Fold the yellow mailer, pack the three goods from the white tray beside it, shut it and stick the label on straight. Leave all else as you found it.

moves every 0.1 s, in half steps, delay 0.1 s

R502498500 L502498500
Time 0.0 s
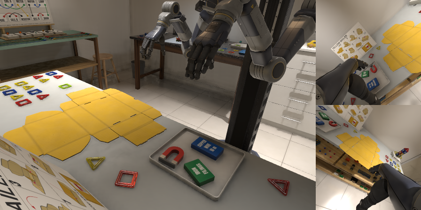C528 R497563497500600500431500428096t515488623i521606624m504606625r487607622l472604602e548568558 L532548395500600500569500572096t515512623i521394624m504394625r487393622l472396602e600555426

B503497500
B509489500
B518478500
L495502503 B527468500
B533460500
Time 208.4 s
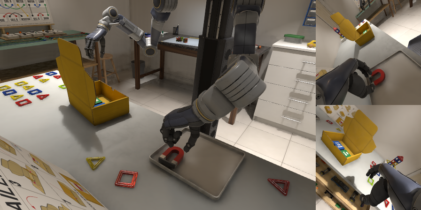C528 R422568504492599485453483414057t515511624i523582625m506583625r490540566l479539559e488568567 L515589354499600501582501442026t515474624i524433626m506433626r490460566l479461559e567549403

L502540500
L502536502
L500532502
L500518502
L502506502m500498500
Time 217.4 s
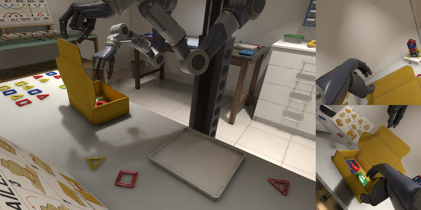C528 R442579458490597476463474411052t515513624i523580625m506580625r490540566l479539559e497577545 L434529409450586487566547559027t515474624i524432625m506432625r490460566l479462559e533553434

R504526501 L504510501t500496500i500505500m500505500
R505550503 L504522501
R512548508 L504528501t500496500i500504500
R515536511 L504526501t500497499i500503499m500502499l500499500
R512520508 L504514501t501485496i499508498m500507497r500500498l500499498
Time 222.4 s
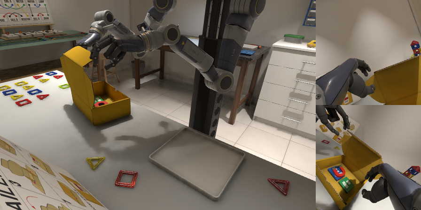C528 R425565459506595471447478418029t515526624i523570625m506569625r490540566l479539559e471567550 L456548403435575487556559558036t515476625i524420625m506430625r490460566l478460559e564575445

R414460484487522470500t501516496i499490498m499490498r500500497l500500498 L502504444545506482500t501486497i499508500m500505498r500500499l501500499
R416462484489522470500t501503500i500499500m500499500r500500501l500499500 L501506442545506482500t500499500i500506500m500502500r500500501l501500500
R416462484489522468500t500496501m500503501r500500501l500500501 L501508442545506482500t500501500i500505500m500500501
R416464484489522468500i501505501 L501508442545506482500t501490497i500506499m500506499r500500499l500500499
R434470488490518476500m500504501e460456478 L502504454535504484500t500503500i500502500m500500501r499500500l500500501
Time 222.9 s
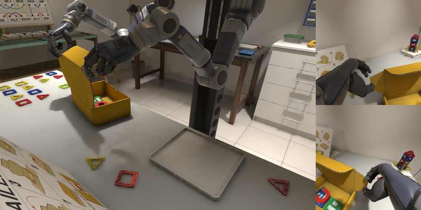C528 R401554453528586457426491433022t515529624i523566625m506566625r490540566l479539559e453554544 L456551389451583525567518572028t515472624i524427625m506432625r490460566l479460559e552564429

R468484495m500501500 L503500479517502492500t500504501i500504500m500499500
Li500503501r500500501
hold
L504498501500500500500
R502500502500500500500
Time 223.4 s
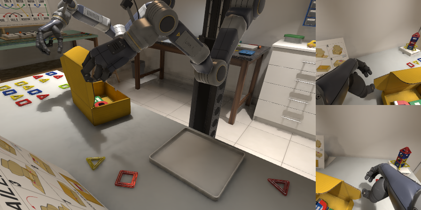C528 R395551452532582452422495438027t515526624i524568625m506568625r490540566l479539560e447548541 L456551385456582536569506572027t515474624i523432626m506432625r490460566l479461560e548558422

R502500500
R509502502500504500500t500504500i500496500m500496500 L498502498500502500500t500495500i500504500m500504500
R525506509502510500500 L491506498500510500500
R533514509502512500500i500496500m500496500 L486512503502512500500t500498500i500501500m500502500
R529522493t500506498m500498499r500500499l500500499 L486524511t500494499i500504499m500502499r500500499l500500499
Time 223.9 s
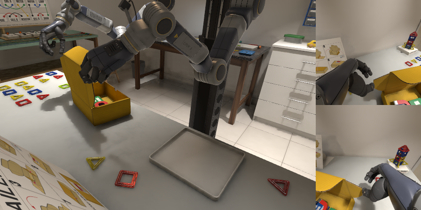C528 R398552453530582451419496442020t515529624i524564625m506565625r490540566l479539560e449550542 L454552385458582539573505569020t515470624i523436626m506435625r490460566l479461560e547557422

R523530483t500501500m500499500r499500500l500499500 L486530520500502500500t500499500i500501500m500501500r500499500
R520534479t500505499i499498499m500498499r500500499l500500499 L486534522t500496499i500504499m500502500r500500499
R517526484t500498501i500498500m500499501r500500501l500500501 L490528519t500500501i500502500r500500501e508510508
R510512492t500502501i500496501m500496501 Lt500497500i500505500m500504500
Ri500497501 L502500502m500504500l500500501
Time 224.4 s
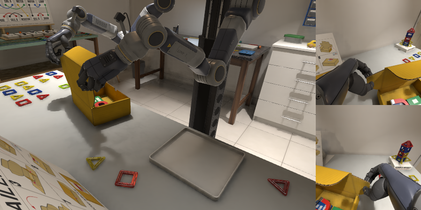C528 R402560449530582451418496443014t515533624i523562625m506562625r490540566l479539560e454556542 L450560389459582540574504567014t515467624i523439625m506437625r490460566l479461559e548559424

Rt500504500i500495500m500495500 Lt500496500i500504500m500504500
Rt500505500i500493500m500494500r500500499l500500499 Lt500496500i500505500m500504500
Rt500505500i500494500 Li500505500m500504500r500500499
Rt500504500i500494500m500495500 Lt500496500i500505500m500504500
Rt500505500m500495500 Lt500496500i500505500m500504500
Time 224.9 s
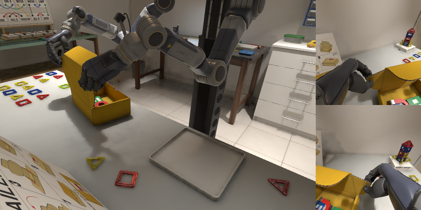C528 R402560449530582451418496443002t515538625i524554626m506555626r490540566l478539559e455556542 L450560389459582540574504568003t516462624i524446626m506444625r490460566l478461560e548559424

Rt501512495i498493497m500494497r500500499l501500499 Lt500498500i500500499m500504500
Rt503526488i497487494m499489493r500500497l501500497 Lt500498499i499503499m500501500
Rt505536479i495482490m498484488 L502500502t501484494i497510496m499506497r500500498l501500498
Rt505535481m498484490r500500497 Lt503471486i496516493m499512493r500500497
Ri494482491m498483490r500500497l501500498 Lt505464480i495520490m499516490l501500497
